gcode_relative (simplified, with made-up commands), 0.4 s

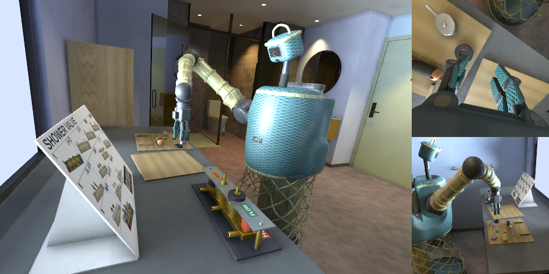R 533 -232 86, 0 2 -100, 4 100 2, 58. Base. Camera 1075 663 364, -60 -76 -25, -80 60 9

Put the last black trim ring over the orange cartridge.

G91 G1 X-11.2 Y-40.0 Z-22.9 A0.0 B0.1 C1.6 S58.1
